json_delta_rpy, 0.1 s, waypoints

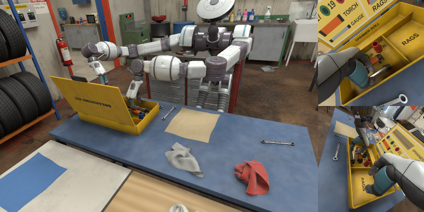R 694 -596 161, -1 0 -100, 59 81 0, 36, tips 22 30 153, 30 86 155, 6 87 155. L 688 -349 61, -30 1 -96, -95 7 30, 20, tips 22 -37 153, 30 -77 154, 6 -78 155. Base. Camera 1564 293 668, -76 -41 -51, -44 89 -7

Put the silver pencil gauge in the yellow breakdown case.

{"right": {"position": {"x": 0.7, "y": 0.1, "z": -0.5}, "rotation": {"roll": 0.0, "pitch": 0.0, "yaw": -0.2}, "thumb": {"thumb_x": -0.1, "thumb_y": 0.1, "thumb_z": 0.0}, "index": {"index_x": -0.1, "index_y": -0.5, "index_z": -0.1}, "middle": {"middle_x": 0.0, "middle_y": -0.1, "middle_z": 0.0}}, "left": {"position": {"x": 3.1, "y": 0.2, "z": 7.6}, "rotation": {"roll": -0.1, "pitch": 0.3, "yaw": 0.0}, "grip": 0.20, "thumb": {"thumb_x": -0.1, "thumb_y": 0.2, "thumb_z": 0.2}, "index": {"index_x": 0.0, "index_y": -0.1, "index_z": 0.0}, "middle": {"middle_x": 0.0, "middle_y": -7.8, "middle_z": 2.3}}, "base": {"forward": 0.0, "left": -0.3, "turn_left": 0.0}}
